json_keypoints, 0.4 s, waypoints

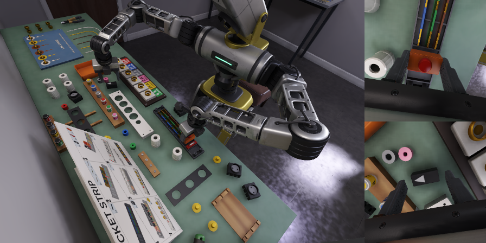R 348 -474 56, -9 -15 -98, -85 53 0, 66. L 341 41 57, -4 -16 -99, -98 21 0, 51. Base. Camera 720 251 696, -51 -34 -79, -64 76 9
{"right": {"points": [358.9, -456.5, 174.2, 384.3, -497.1, 56.0, 311.1, -451.0, 56.1]}, "left": {"points": [345.7, 60.9, 175.0, 306.3, 48.9, 56.8, 376.1, 33.7, 56.7]}, "base": [0.0, 0.0, 0.000]}

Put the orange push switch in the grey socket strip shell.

{"right": {"points": [358.8, -456.6, 174.3, 384.2, -497.2, 56.0, 311.0, -451.1, 56.1]}, "left": {"points": [343.5, 57.6, 173.6, 308.4, 48.0, 54.6, 372.6, 34.0, 54.9]}, "base": [0.1, 0.0, 0.000]}
